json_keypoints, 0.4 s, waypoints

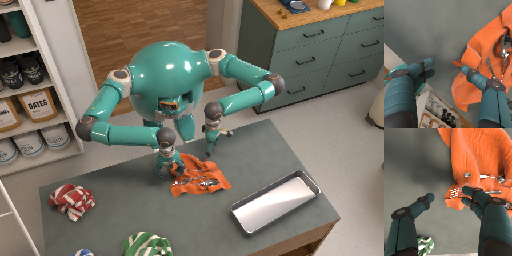R 510 -131 927, 0 0 -100, -1 100 0, 53, tips 0 -35 146, 12 34 146, -12 34 147. L 443 76 931, -1 1 -100, 81 -58 -1, 51, tips 0 35 145, 12 -33 147, -12 -33 147. Base. Camera 1274 -280 2101, -62 20 -76, 32 95 -1
{"right": {"points": [510.7, -131.1, 1047.2, 510.7, -166.9, 927.0, 510.0, -94.3, 927.3], "thumb": [0.0, -35.3, 145.9], "index": [11.5, 34.4, 146.4], "middle": [-11.5, 34.4, 146.9]}, "left": {"points": [444.5, 74.8, 1051.0, 472.1, 54.8, 930.5, 414.2, 96.2, 931.4], "thumb": [0.0, 34.9, 145.0], "index": [11.5, -33.5, 146.7], "middle": [-11.5, -33.3, 146.6]}, "base": [0.0, 0.0, 0.000]}

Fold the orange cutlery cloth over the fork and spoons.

{"right": {"points": [461.1, -116.7, 1048.3, 460.7, -152.4, 928.1, 459.9, -79.6, 928.5], "thumb": [0.0, -35.0, 145.9], "index": [11.5, 34.5, 146.4], "middle": [-11.5, 34.0, 146.9]}, "left": {"points": [464.0, 63.5, 1051.5, 498.2, 57.3, 931.3, 428.8, 71.0, 931.8], "thumb": [0.0, 34.9, 144.9], "index": [11.5, -33.3, 146.8], "middle": [-11.5, -32.7, 146.5]}, "base": [0.0, -0.1, 0.000]}
